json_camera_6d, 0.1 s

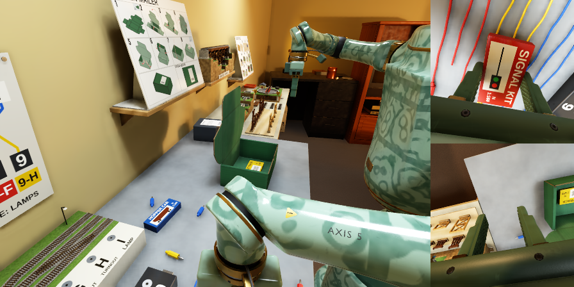R 313 -204 963, -1 91 41, -32 38 -87, 44. L 32 276 379, -1 91 41, -99 -5 9, 53. Base. Camera 465, 1 -91 -42
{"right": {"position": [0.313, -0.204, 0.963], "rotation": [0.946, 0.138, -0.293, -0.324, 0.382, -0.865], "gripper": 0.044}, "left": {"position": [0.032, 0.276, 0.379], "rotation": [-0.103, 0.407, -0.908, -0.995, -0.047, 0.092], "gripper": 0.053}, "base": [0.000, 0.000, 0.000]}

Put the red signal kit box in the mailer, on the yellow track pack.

{"right": {"position": [0.313, -0.204, 0.963], "rotation": [0.946, 0.138, -0.294, -0.324, 0.382, -0.866], "gripper": 0.044}, "left": {"position": [0.043, 0.241, 0.430], "rotation": [-0.129, 0.405, -0.905, -0.992, -0.058, 0.116], "gripper": 0.043}, "base": [0.000, 0.000, 0.000]}
